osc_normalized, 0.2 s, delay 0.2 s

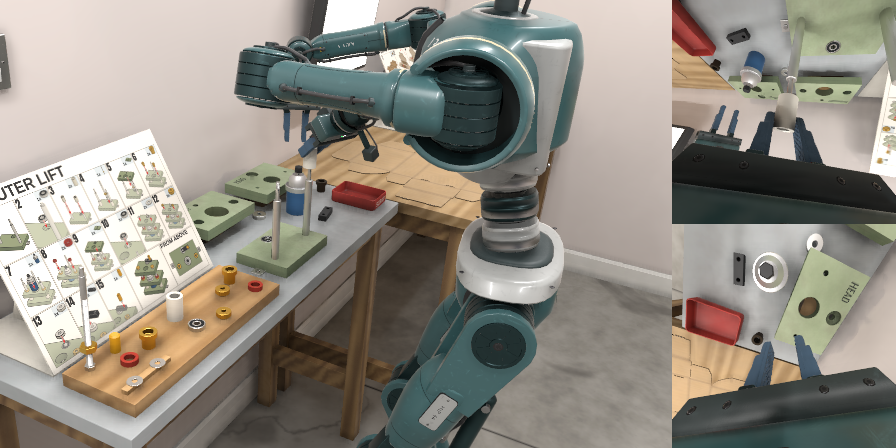R 500 -410 138, 0 0 -100, 91 42 0, 30. L 384 -172 198, 62 -36 -70, 50 87 0, 27. Base. Camera -30 1163 687, 23 -88 -43, -96 -28 7

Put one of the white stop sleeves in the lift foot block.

[0.000, 0.000, 0.000, 0.000, 0.000, 0.000, 0.46, 0.002, -0.001, -0.060, 0.000, 0.000, 0.000, 1.00, 0.000, 0.000, 0.000]
